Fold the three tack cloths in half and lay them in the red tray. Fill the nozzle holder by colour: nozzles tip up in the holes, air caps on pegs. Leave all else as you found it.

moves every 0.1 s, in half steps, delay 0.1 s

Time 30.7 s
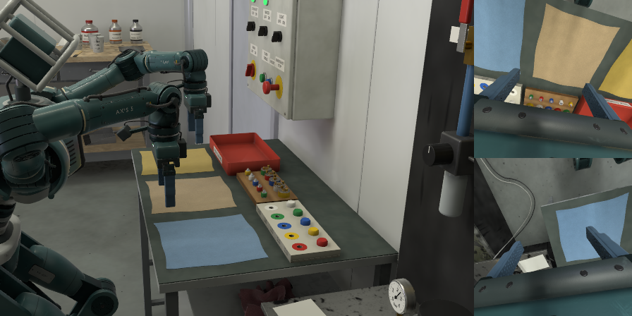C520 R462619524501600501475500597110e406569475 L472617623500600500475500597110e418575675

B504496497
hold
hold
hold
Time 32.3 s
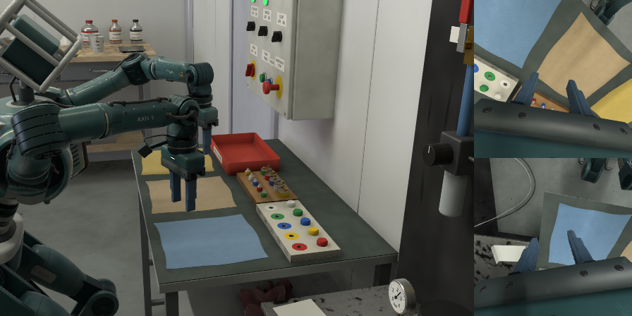C520 R472626527500600500438500578050e415568476 L476625611500600500437500578050e424576667

R519520513502468500500 L504520476500468500500
R519520513500468498500 L504520476500468500500
R519520513500468498500 L501520478500468500500
R519520513500468500500 L501520478500468500500
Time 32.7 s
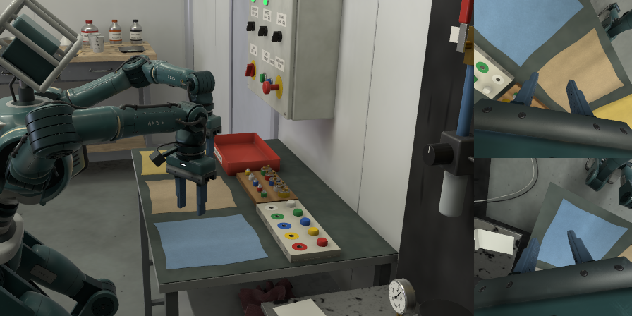C520 R476630529500600500421500561050e420569479 L477630606500600500421500561050e426577663

R519520513500468500500 L503520478500468500500
R519520513500468500500 L503522478500468500500
R519520513500468500500 L503522478500468500500e503500480
R519520513500468500500 L504520476500468500500
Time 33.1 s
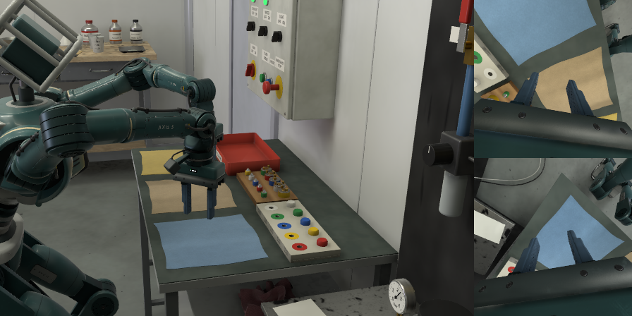C520 R480635532500600500408500540050e425569481 L477634602500600500408500540050e427578659

R519520513500468500500 L504518476500468498500
R519520513500466500500 L504522476499468498500
R519520513500466500500 L503522478500468500500
R519520513502468499500 L503520478500468500500
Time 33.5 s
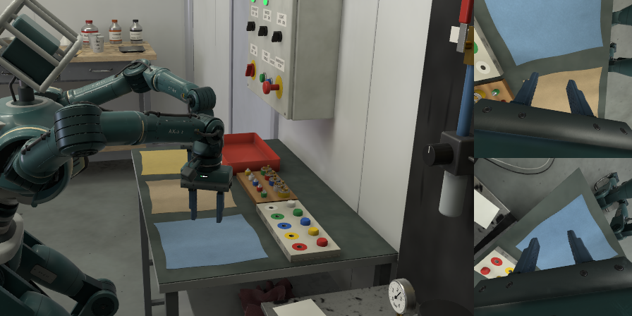C520 R484639535500600500401500517050e430570485 L478639597500600500401500517050e428579654

R519520513502468499500 L503520478500468500500
R519520513500468500500 L503520478500468500500
R519520513498468500500 L503520478500468500500
R518518511500472500500 L503518480500472500500
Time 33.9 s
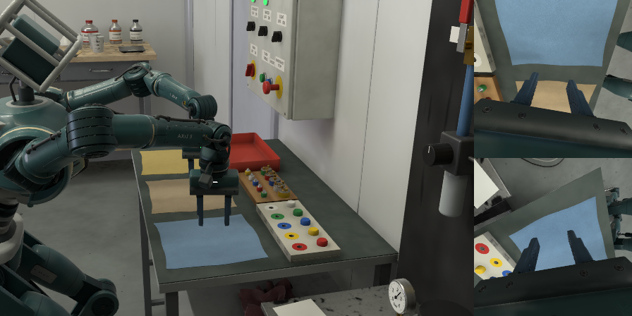C520 R489643538500600500400500493050e434572488 L479643592500600500400500493050e429581649

R514514510500478500500 L502516484500476500500
R511510507500484500500 L501512488500482500500
R507506506500488500500 L502508492500488500500
R503504503
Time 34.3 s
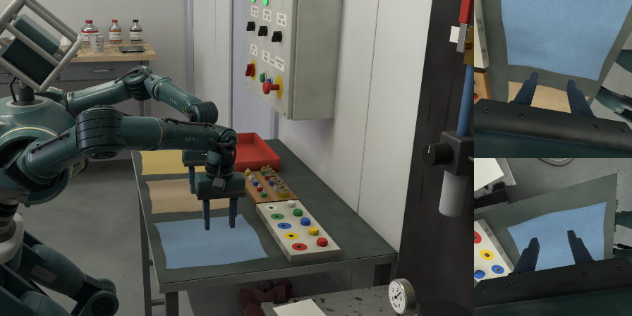C520 R491646540500600500403500477050e438573491 L479646589500600500403500477050e430583645

hold
hold
R500504500 L498504500
R498512500 L497512497
R496520499 L497520497
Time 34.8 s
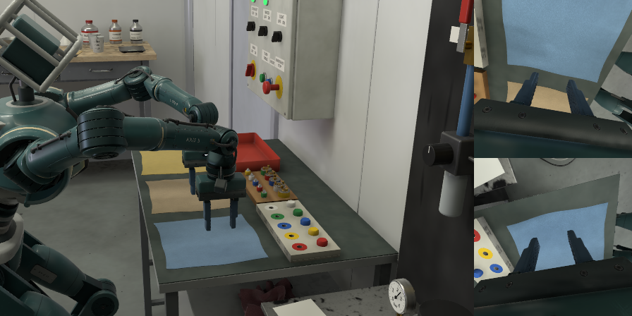C520 R492647540500600500403500476050e438574491 L479647588500600500403500476050e430583645

R496524499 L495526497
R496532501500498500500 L494532499
R498538501 L494536499
R498544501 L495544497
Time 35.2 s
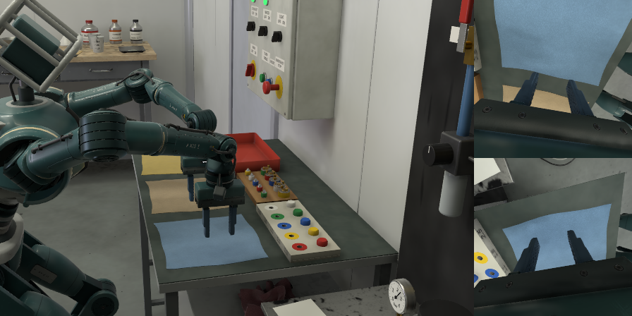C520 R491652540500600500403500475050e439575491 L478652588500600500403500476050e431585645

R496550499 L495550497
R498548500 L499548498
R498542500 L500542500
R500534500 L500534500
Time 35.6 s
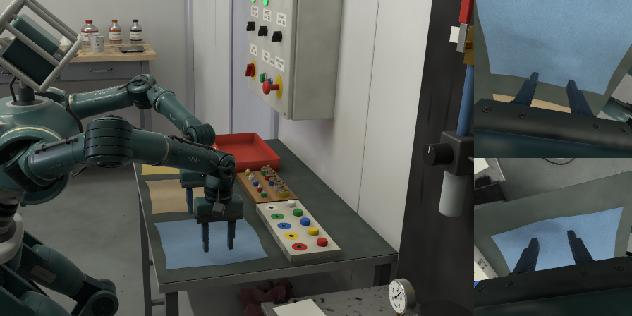C520 R490662540500600500403500475050e441578492 L477662587500600500403500476050e432590645

R500528500 L500528500
R500520500 L500522500e501506496
R500514500 L500514500e498500500
R500512500 L500508500
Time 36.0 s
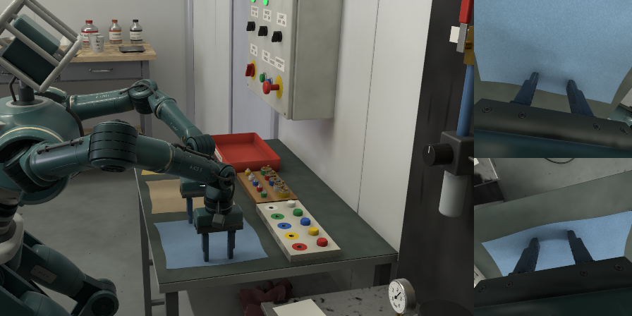C520 R490668540500600500403500475050e443580492 L477668587500600500403500476050e433593645

hold
L502502500
hold
R500512500501500502497 L502502500500498500497
R500508500 L502502500500498500496
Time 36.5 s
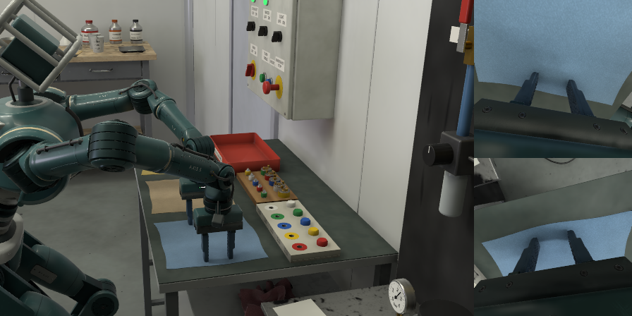C520 R490668540500600500403500475050e443580492 L477669587500600500403500476050e433593644

R498506500500500502497 L500504500
R498504500 L500504500500502500497
R498504500500500500497
L500504500500500502497
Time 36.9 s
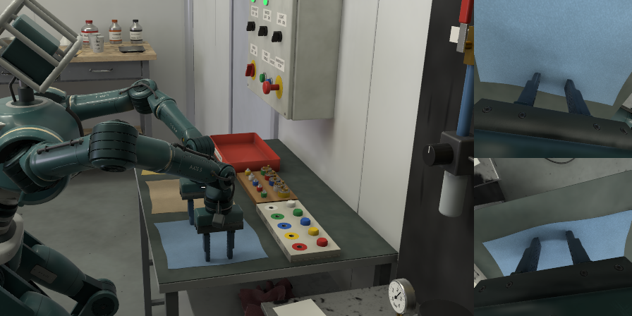C520 R491668540500600500403500475045e443580492 L477669587500600500403501475043e433593645

R498504500500500502497
L500504500500500500497
R498504500500500500497
L498504500500500500497
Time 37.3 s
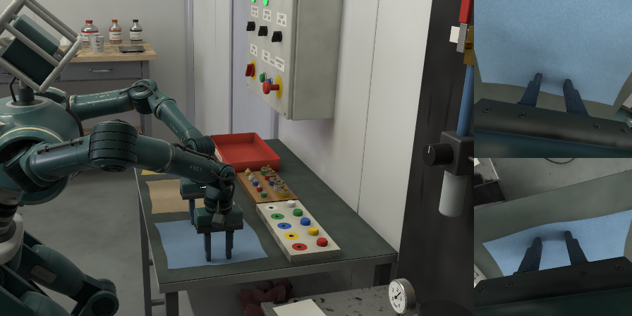C520 R491668540500600500403500476040e443580492 L477669587500600500403500475038e433593645

R498504500501500502497
L500504500500500502497
R500504500500500502497
L500504500500500500497
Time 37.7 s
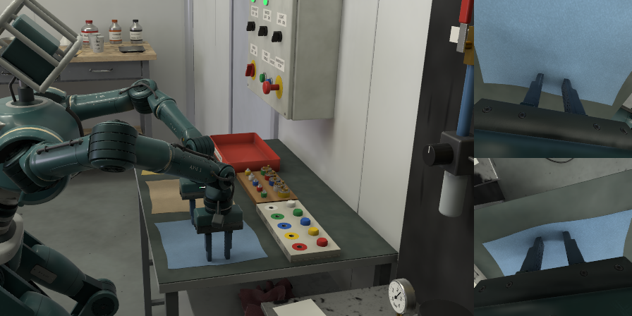C520 R491668540500600500403500476034e443581492 L477669587501600500403501475033e433593645

R498504500500500500497
L498504500500500500497
R499504498500500502497
L500504500500500502497
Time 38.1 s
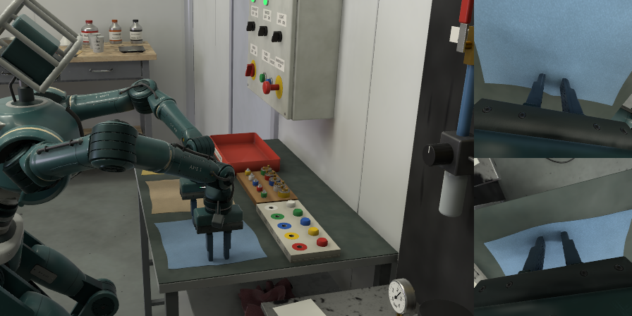C520 R491668540501600500403501476029e443580492 L477669587501600500403501475027e433592645

R498504500500500502497
L500504500500500500497
R498504500500500500497
L498504500500502500497
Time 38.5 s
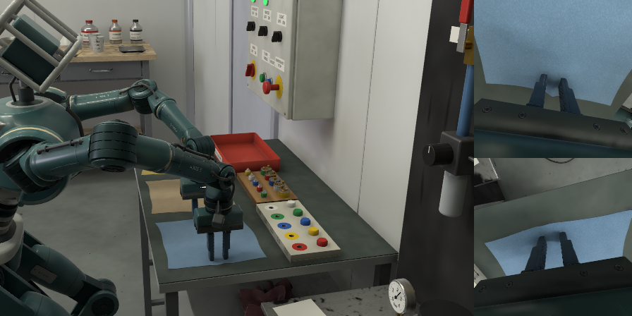C520 R491668540500600500403500476024e443580492 L477669587500600500403500475022e433593645

R499504498500500502497
L498504500500500502497
R500504498500500500497
L500504500500500502497
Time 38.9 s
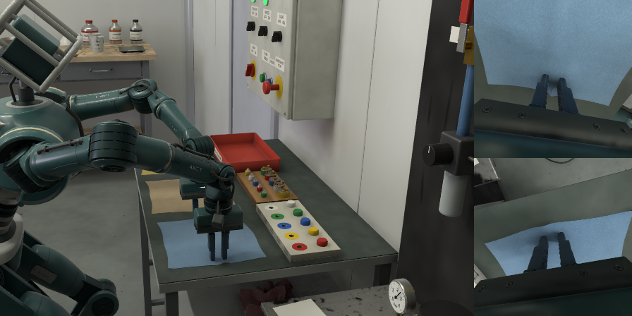C520 R491668540500600500403500476019e443580492 L477669587501600500403501475017e433593645

R498504500500500502497
L498504500500500500497
R498504500500500500497
L498504500502502500497
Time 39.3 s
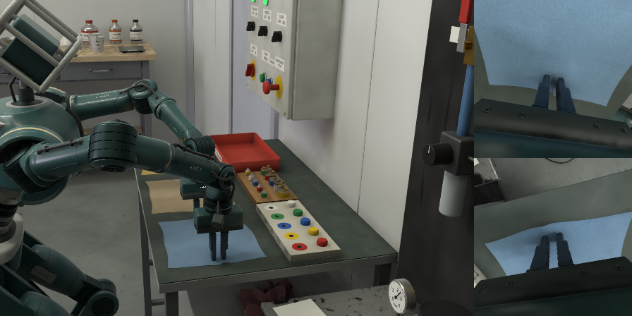C520 R491668540500600500403500476014e443580492 L478669587500600500403500475012e433593645

R499504498500500502497
L498504500500500502497
R500504500500500500497
L500504502500500500497
